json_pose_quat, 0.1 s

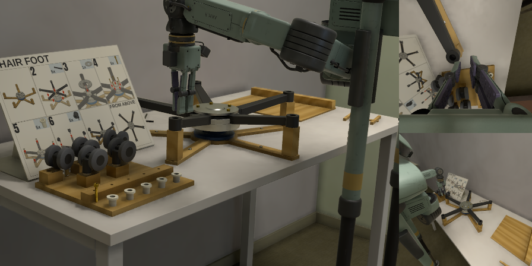R 488 324 160, 0 -1 -100, -99 13 0, 20. Base. Camera -558 1474 513, 63 -73 -26, -75 -66 3
{"arm": {"position": [0.488, 0.324, 0.160], "rotation": [0.003, 0.659, -0.752, 0.003], "gripper": 0.020}, "base": [0.000, 0.000, 0.000]}

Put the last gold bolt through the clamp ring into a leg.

{"arm": {"position": [0.475, 0.391, 0.156], "rotation": [0.000, 0.645, -0.764, 0.000]}}
